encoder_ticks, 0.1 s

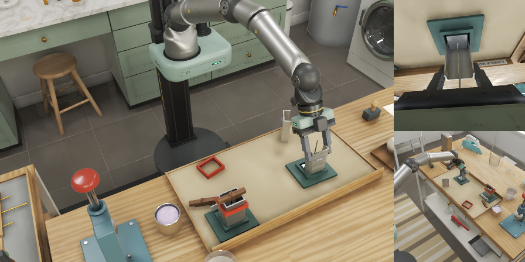R joints -13 61 -17 47 13 46 5, 842 78 104, 47 -2 -88, 6 100 0, 56. Torso joints 523. Base. Camera 1377 -509 898, -68 28 -68, 43 90 -6
1897,2739,1858,2586,2195,2568,2105,56,523,0,0,2048

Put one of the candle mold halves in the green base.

1897,2739,1858,2585,2195,2568,2105,70,523,0,0,2048
